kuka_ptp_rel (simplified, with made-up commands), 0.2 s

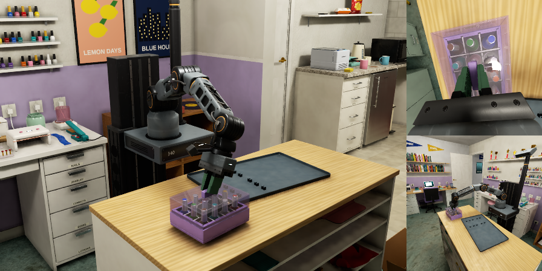R joints 17 60 52 -26 62 -97, 654 -254 123, 2 -41 -91, -100 -3 -1, 16. Torso joints 577. Base. Camera 1461 -971 622, -72 62 -30, 65 76 0

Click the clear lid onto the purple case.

PTP_REL {A1 0.01, A2 0.40, A3 0.01, A4 -0.10, A5 -0.38, A6 0.20}
GRIP(0.2)
